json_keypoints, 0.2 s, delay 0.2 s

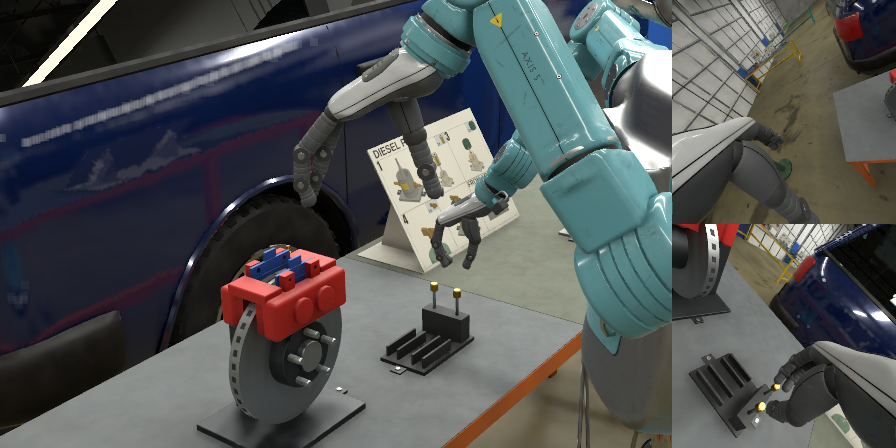R 306 -474 175, 0 1 -100, 91 -41 0, 23, tips 15 28 124, 24 66 125, 6 66 125. L 420 342 608, 0 0 -100, -100 0 0, 96, tips 15 12 123, 21 -106 124, 4 -106 125. Base. Camera 377 1236 923, 8 -93 -36, -100 -7 -4
{"right": {"points": [305.4, -475.3, 294.6, 286.2, -465.4, 174.6, 325.5, -483.3, 174.6], "thumb": [14.9, 27.9, 124.4], "index": [24.1, 66.0, 125.0], "middle": [6.0, 66.1, 125.4]}, "left": {"points": [420.2, 342.4, 728.1, 362.3, 342.1, 608.1, 478.3, 342.1, 608.2], "thumb": [15.2, 12.0, 123.1], "index": [21.2, -105.7, 124.2], "middle": [4.1, -106.2, 125.3]}, "base": [0.0, 0.0, 0.000]}

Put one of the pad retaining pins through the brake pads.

{"right": {"points": [300.6, -481.3, 276.9, 281.1, -472.5, 156.9, 320.7, -490.1, 157.0], "thumb": [14.9, 27.2, 124.4], "middle": [6.0, 66.0, 125.4]}, "left": {"points": [420.0, 342.6, 728.2, 362.1, 342.3, 608.2, 478.1, 342.3, 608.2]}}
